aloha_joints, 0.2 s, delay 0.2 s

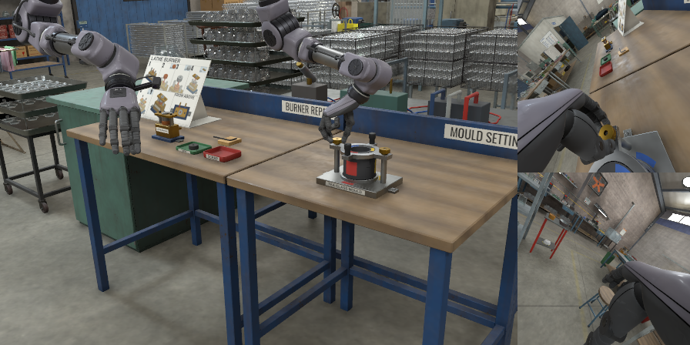R joints -42 12 130 150 45 -130, 282 -264 242, 26 -14 -95, 87 -40 30, 96, tips 15 -12 123, 26 105 124, 5 106 125, -16 106 122, -40 102 103. L joints -3 20 82 38 -112 -151, 243 387 125, 0 -1 -100, 87 50 0, 21, tips 16 -29 124, 22 -65 126, 5 -63 124, -12 -43 56, -28 -40 51. Torso joints 727. Base. Camera 1282 -689 552, -75 57 -33, 61 79 -4
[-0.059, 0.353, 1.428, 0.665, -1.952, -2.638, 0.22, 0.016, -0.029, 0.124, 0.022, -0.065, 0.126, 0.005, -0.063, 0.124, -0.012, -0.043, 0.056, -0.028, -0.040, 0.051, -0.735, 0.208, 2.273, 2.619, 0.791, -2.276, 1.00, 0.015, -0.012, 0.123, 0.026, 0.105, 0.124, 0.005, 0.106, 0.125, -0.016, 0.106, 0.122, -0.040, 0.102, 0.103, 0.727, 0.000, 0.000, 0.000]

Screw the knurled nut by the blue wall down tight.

[-0.081, 0.399, 1.453, 0.791, -1.908, -2.486, 0.24, 0.016, -0.027, 0.124, 0.022, -0.067, 0.126, 0.005, -0.064, 0.124, -0.012, -0.042, 0.056, -0.028, -0.040, 0.051, -0.735, 0.208, 2.273, 2.619, 0.790, -2.276, 1.00, 0.015, -0.012, 0.123, 0.026, 0.105, 0.124, 0.005, 0.106, 0.125, -0.016, 0.106, 0.122, -0.040, 0.102, 0.103, 0.727, 0.000, 0.000, 0.000]
